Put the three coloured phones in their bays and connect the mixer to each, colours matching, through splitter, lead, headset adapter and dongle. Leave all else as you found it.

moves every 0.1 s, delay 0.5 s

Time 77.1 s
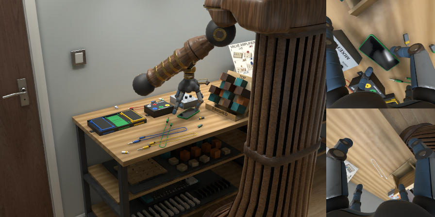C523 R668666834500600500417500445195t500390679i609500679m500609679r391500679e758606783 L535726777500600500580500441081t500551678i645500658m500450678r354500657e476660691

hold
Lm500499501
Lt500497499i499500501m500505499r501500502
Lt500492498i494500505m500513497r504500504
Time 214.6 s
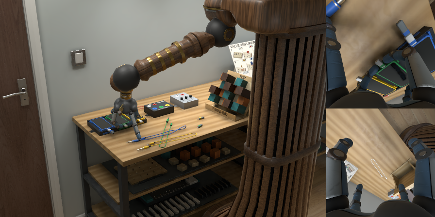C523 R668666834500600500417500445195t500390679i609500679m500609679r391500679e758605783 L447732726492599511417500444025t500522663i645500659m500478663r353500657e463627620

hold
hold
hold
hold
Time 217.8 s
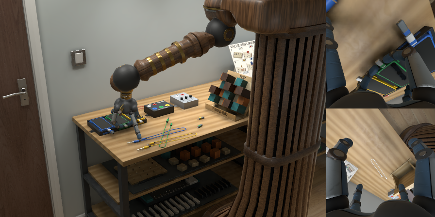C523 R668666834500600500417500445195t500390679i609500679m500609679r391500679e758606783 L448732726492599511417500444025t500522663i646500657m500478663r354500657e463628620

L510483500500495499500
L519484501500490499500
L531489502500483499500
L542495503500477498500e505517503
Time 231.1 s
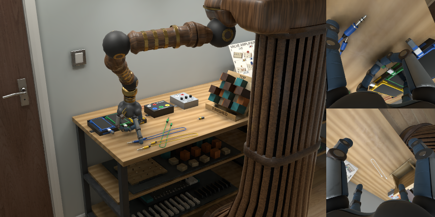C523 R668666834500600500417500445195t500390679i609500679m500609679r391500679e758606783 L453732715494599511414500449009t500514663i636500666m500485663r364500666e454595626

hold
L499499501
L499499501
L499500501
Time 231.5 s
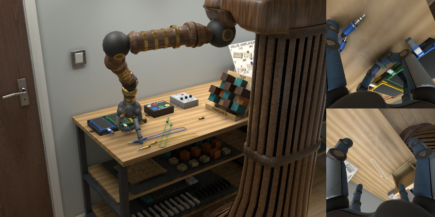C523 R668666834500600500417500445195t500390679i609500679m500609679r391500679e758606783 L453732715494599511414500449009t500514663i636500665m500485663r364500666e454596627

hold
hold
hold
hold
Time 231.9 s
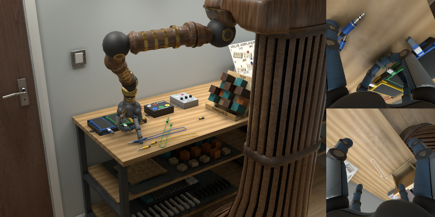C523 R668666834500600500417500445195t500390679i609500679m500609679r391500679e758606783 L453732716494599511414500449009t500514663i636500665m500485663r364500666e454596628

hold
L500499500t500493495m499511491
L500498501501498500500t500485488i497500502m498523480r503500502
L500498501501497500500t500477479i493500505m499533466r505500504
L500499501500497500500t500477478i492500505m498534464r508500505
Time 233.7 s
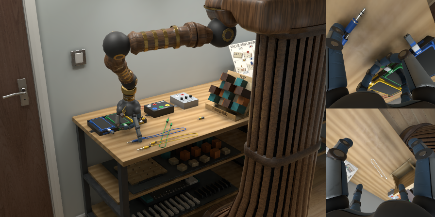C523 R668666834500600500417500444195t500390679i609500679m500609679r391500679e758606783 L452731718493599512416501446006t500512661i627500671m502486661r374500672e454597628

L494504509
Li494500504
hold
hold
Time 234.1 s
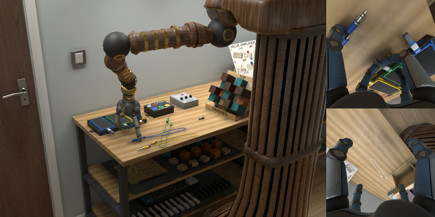C523 R668666834500600500417500444195t500390679i609500679m500609679r391500679e758606784 L451731719493599512416501446006t500512661i624500672m505486662r375499673e453597629

Li491500504
hold
hold
L495504507
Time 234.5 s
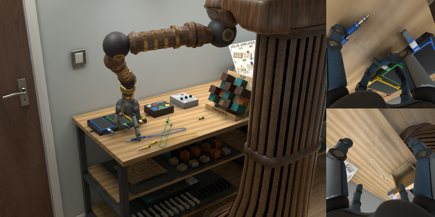C523 R668666834500600500417500445195t500390679i609500679m500609679r391500679e758606784 L451731721493599512416500446006t500512662i625500672m507486662r375499673e453597630

L494504508i494500504
hold
hold
Li491500504r503501501
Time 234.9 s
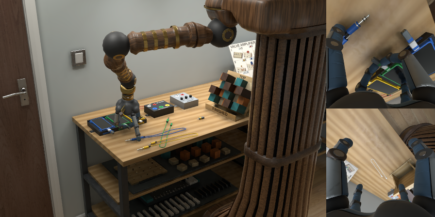C523 R668666834500600500417500445195t500390679i609500679m500609679r391500679e758606784 L451731721493599512416500446006t500512662i625500672m507486662r375499673e453597631

hold
hold
L494504508i492500504r507501503
L493503509
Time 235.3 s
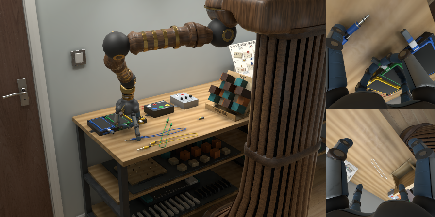C523 R668666834500600500417500445195t500390679i609500679m500609679r391500679e758606784 L450731721493599512416500446006t500512662i625500672m507486662r375499673e453597631

Li493500504r509501504
L493503510
hold
Li492500504r507501504
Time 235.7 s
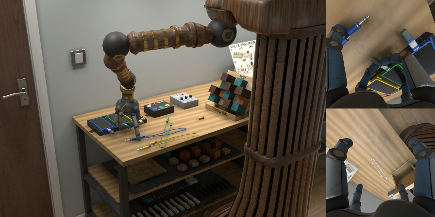C523 R668666834500600500417500445195t500390679i609500679m500609679r391500679e758606784 L450731721493599511416500446006t500512662i624500672m507486662r375499672e453597631

hold
hold
hold
hold
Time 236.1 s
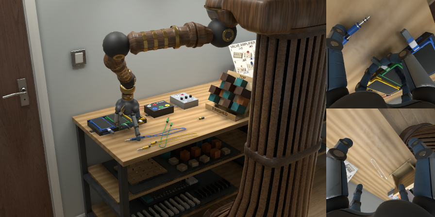C523 R668666833500600500417500445195t500390679i609500679m500609679r391500679e758606784 L450731721493599511416500446006t500512662i624500673m507486662r375499672e453597631

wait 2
L495503506t500486489i496500502m496522482r504500502
L498502502t500499499i499500500m500503499r501500500
L498502502t500501500i499500500m500499500r499500500
Lt500502500i500500501r500500501
Lt500502500i499500501m499498499r501500501
Lt500503500i499500501m499498499r502500501
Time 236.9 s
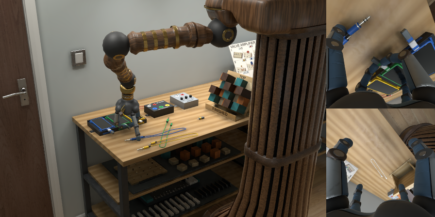C523 R668666833500600500417500445195t500390679i609500679m500609679r391500679e758606784 L450731721493599511416500446006t500512662i624500673m507486662r375499672e453597632

Lt500509501i506499496m497493500r496500497
Lt500511501i512499492m495494500r490500494
Lt500510502i515499489m495496501r486500491
Lt500502501i517499487m496498501r486500489
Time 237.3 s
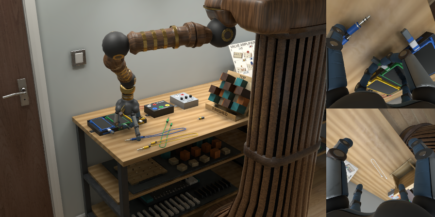C523 R668666834500600500417500445195t500390679i609500679m500609679r391500679e758606783 L450731721494599511416501446009t500513661i625501672m507484663r373500671e453597631

Li512500491
Lt500498500r496500496
L501499497i501500499r497500497
L501499497r497500497
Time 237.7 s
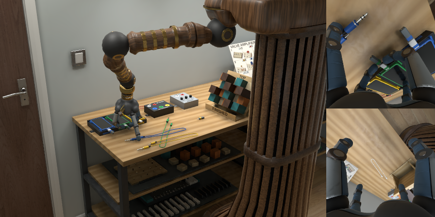C523 R668666834500600500417500445195t500390679i609500679m500609679r391500679e758606783 L450731722494599511416501446024t500523662i632500668m503479662r366500667e453597632

hold
L500500499r494500494
Li501500500
hold
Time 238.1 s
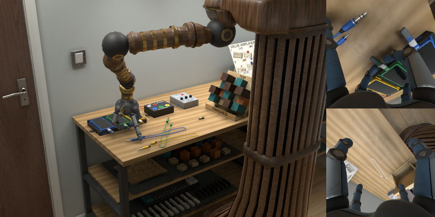C523 R668666834500600500417500445195t500390679i609500679m500609679r391500679e758606783 L450731722494599511416501446025t500523663i647500657m501478663r360500663e453597632

hold
hold
hold
hold
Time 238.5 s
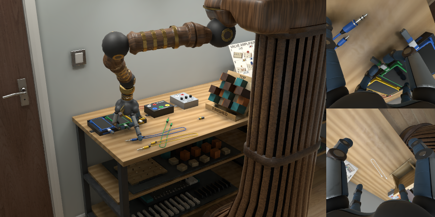C523 R668666834500600500417500445195t500390679i609500679m500609679r391500679e758606783 L450731721494599511416500446025t500523663i645500658m500478663r361500664e453597631

hold
hold
hold
hold
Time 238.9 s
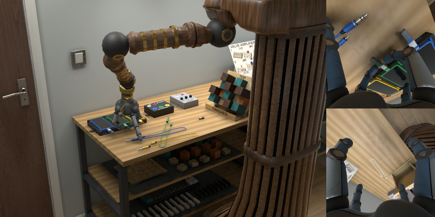C523 R668666834500600500417500445195t500390679i609500679m500609679r391500679e758606783 L450731721494599511416501446025t500523663i646500657m500478663r360500663e453597631

L500500501
hold
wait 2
L503499496t500499499m500501499
L506499491t500496498i498500502m500506497r496500496e501497497
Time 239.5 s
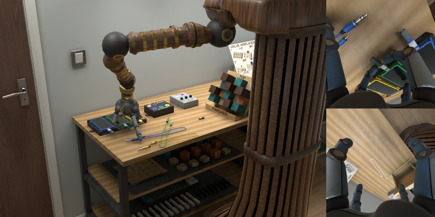C523 R668666834500600500417500445195t500390679i609500679m500609679r391500679e758606783 L450731721493599511416500446025t500523663i646500657m501478663r360500663e453597631

L507500489t500498499i499500500m500503499r494500495
L508499489t500496498i497500503m500507496r497500497
L508499488t500501502i501500499m500497502r492500493
L507500488i504500496r496500497
L508500489t500502502i503500497
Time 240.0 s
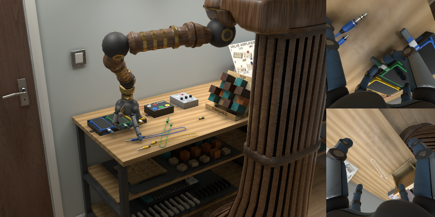C523 R668666834500600500417500445195t500390679i609500679m500609679r391500679e758606783 L450731721494599511416501446025t500522663i646500657m500478663r360500663e453597631

L508500492
L509500498
L511501503
L512501506
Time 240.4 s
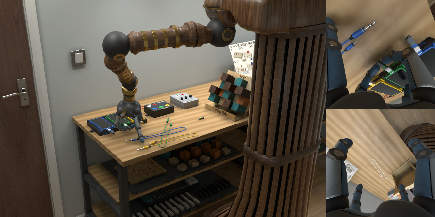C523 R668666834500600500417500445195t500390679i609500679m500609679r391500679e758605783 L453731716493599511416500446017t500519661i643500660m500483660r357500660e454596627

L511501507
L508501506
L504501504
L500500503
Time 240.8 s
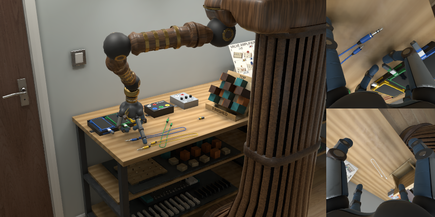C523 R668666834500600500417500445195t500390679i609500679m500609679r391500679e758605783 L457732713493599511416501446023t500521663i646500658m500479663r354500658e455597624

L498499503
L498499504500500500500
L497499505t500501500
L496499506
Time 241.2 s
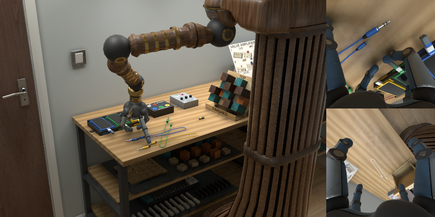C523 R668666834500600500417500445195t500390679i609500679m500609679r391500679e758605783 L461732716493599511416500446023t500521663i646500658m500479663r354500658e455599626

L495499506t500501500
L495499506
L496499506
hold
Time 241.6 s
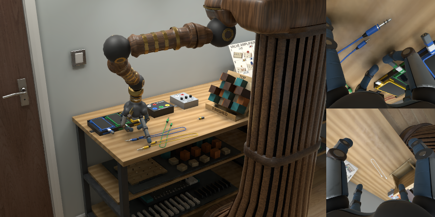C523 R668666834500600500417500444195t500390679i609500679m500609679r391500679e758605783 L461733717494599511416500446023t500521663i646500657m500479663r354500658e454600627

Lt500501501
hold
hold
L496498505
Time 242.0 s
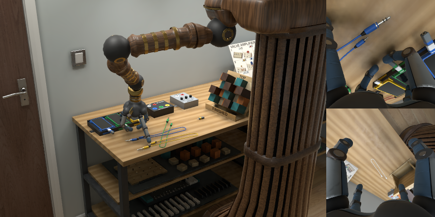C523 R668666834500600500417500444195t500390679i609500679m500609679r391500679e758605783 L460733718494599510416500445023t500521662i646500657m500479663r354500658e454600628

hold
hold
hold
Lt500501502
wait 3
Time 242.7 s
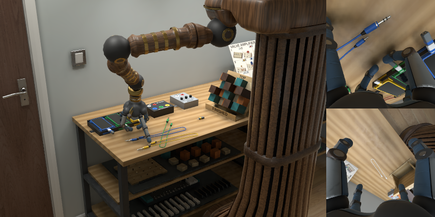C523 R668666834500600500417500445195t500390679i609500679m500609679r391500679e758605783 L461733718494599510417500445023t500521662i646500657m500479663r354500658e454600628

Lt500502501
L497499504
L497499503t500503501
L499499500
L501498498t500502500
L502497496
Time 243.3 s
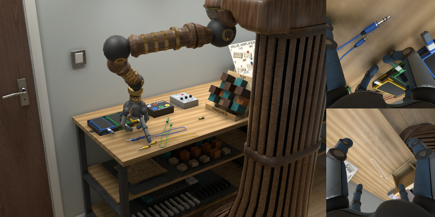C523 R668666834500600500417500445195t500390679i609500679m500609679r391500679e758605783 L460733718494599510417500445023t500521663i646500657m500479663r354500658e454600629

L502495494
L502490495t500499500
L502484497
L503479500t500498499e498480502
L505475503500499500500e498481503
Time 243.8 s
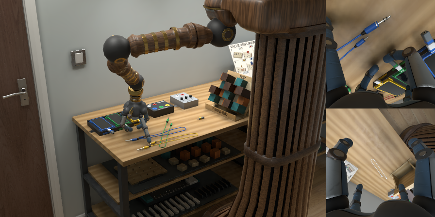C523 R668666834500600500417500445195t500390679i609500679m500609679r391500679e758605783 L461732718493599511416500445025t500523664i646500657m500479663r354500658e454600628

L511478511500496501500e497491506
L519484519501493501500
L528492528501491502500
L533496534501489503500
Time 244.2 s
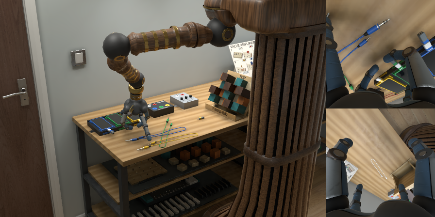C523 R668666834500600500417500445195t500390679i609500679m500609679r391500679e758605783 L461728716493599511416500446025t500523663i646500657m501479663r354500658e455596626

L537498538502488503500
L538498538502488503500
L538498537502488504500
L537499538502488504500e499532555
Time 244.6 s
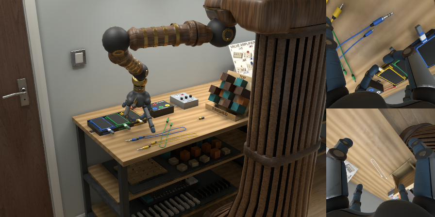C523 R668666834500600500417500445195t500390679i609500679m500609679r391500679e758606783 L466719721492599511419500441024t500522663i646500657m500479663r354500658e454592628

L538499538502488503500e502530557
L537499538503488503500e507532556
L537500537503488503500e511532556
L537500536503488503500e515530556
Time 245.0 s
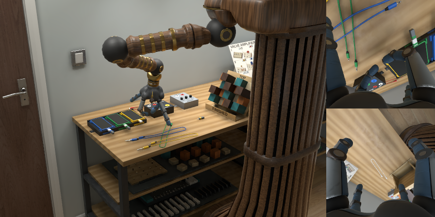C523 R668666834500600500417500445195t500390679i609500679m500609679r391500679e758606783 L482718737485598511431498427024t500522663i646500657m500479663r354500658e451606644

L536500536504488504500e518527555
L534501534504489504500
L527504527503492503500
L519507518502494501500
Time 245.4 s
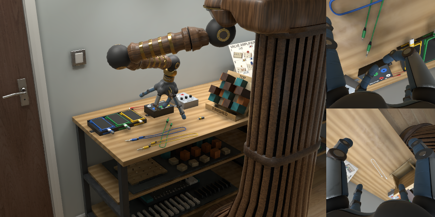C523 R668666834500600500417500445195t500390679i609500679m500609679r391500679e758606783 L498717755478597511447497415024t500522663i646500657m500479663r354500658e452620668

L509507509
L503506502
L500503499501500500500
hold
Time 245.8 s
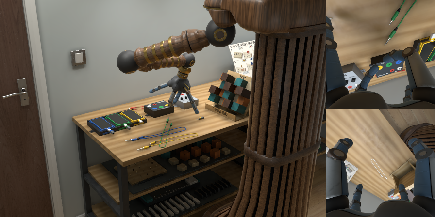C523 R668666834500600500417500445195t500390679i609500679m500609679r391500679e758605783 L514718771471595510464499407024t500522663i646500657m500479663r354500658e460633692

hold
L499505499
L498511499500501501500
L498510498
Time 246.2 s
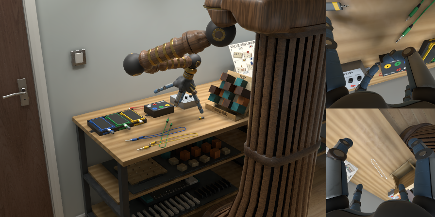C523 R668666834500600500417500445195t500390679i609500679m500609679r391500679e758605783 L520721776470595510469500405024t500522663i646500657m500479663r354500658e465638700

L499507499
L500506499
L501505498
L502503496e500499501
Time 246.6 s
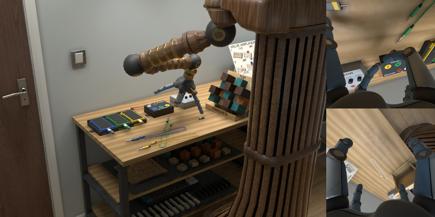C523 R668666834500600500417500445195t500390679i609500679m500609679r391500679e758605783 L519722776469595510469500405024t500522663i646500657m500479663r354500658e465639699

L502501494
L503500491
L504500487i500501500
L504500486
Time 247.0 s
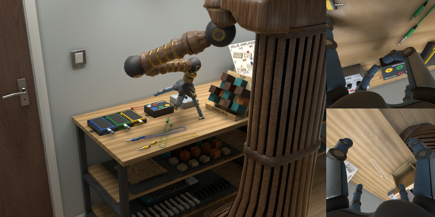C523 R668666834500600500417500445195t500390679i609500679m500609679r391500679e758605783 L519726776469594510469500405024t500522663i646500657m500479663r354500658e466640699

L503500486
L503500487i499501501
L503500487
L502500487
